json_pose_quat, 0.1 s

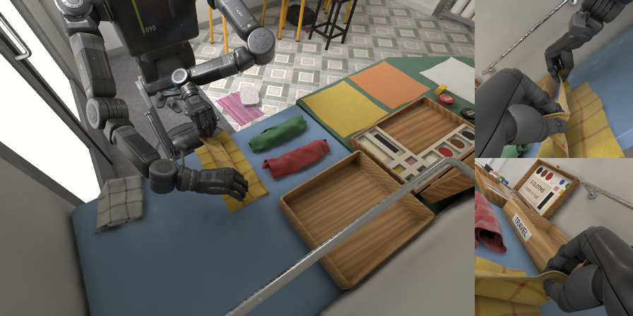R 680 -46 63, 32 52 -79, 42 67 61, 0, tips 15 42 122, 21 54 125, 4 53 124, -13 51 121, -27 53 109. L 438 -44 63, 64 -5 -77, -76 6 -64, 0, tips 17 -42 126, 22 -54 127, 4 -49 126, -12 -47 121, -28 -49 109. Base. Camera 948 -206 663, -50 28 -82, 52 85 -2
{"right": {"position": [0.680, -0.046, 0.063], "rotation": [0.088, 0.263, 0.910, 0.309], "gripper": 0.000, "thumb": [0.015, 0.042, 0.122], "index": [0.021, 0.054, 0.125], "middle": [0.004, 0.053, 0.124], "ring": [-0.013, 0.051, 0.121], "little": [-0.027, 0.053, 0.109]}, "left": {"position": [0.438, -0.044, 0.063], "rotation": [0.233, -0.640, 0.689, -0.250], "gripper": 0.000, "thumb": [0.017, -0.042, 0.126], "index": [0.022, -0.054, 0.127], "middle": [0.004, -0.049, 0.126], "ring": [-0.012, -0.047, 0.121], "little": [-0.028, -0.049, 0.109]}, "base": [0.000, 0.000, 0.000]}

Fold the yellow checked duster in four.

{"right": {"position": [0.681, -0.062, 0.047], "rotation": [0.088, 0.264, 0.909, 0.310], "thumb": [0.016, 0.050, 0.119], "index": [0.020, 0.049, 0.123], "middle": [0.004, 0.052, 0.123], "ring": [-0.013, 0.050, 0.121]}, "left": {"position": [0.438, -0.060, 0.047], "rotation": [0.235, -0.642, 0.686, -0.250], "gripper": 0.001, "thumb": [0.016, -0.061, 0.119], "index": [0.021, -0.041, 0.122], "middle": [0.004, -0.044, 0.124], "ring": [-0.012, -0.046, 0.121]}}
